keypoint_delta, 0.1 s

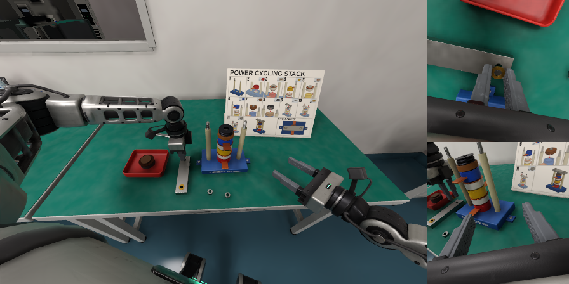R 214 360 241, -60 17 78, 79 0 61, 68. L -120 440 355, 0 100 0, -4 0 100, 19. Base. Head 17 46. Camera 490, 0 72 70, 100 0 0

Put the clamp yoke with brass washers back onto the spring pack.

R500500500 L501512501502500480500500518 B500500500 E499499
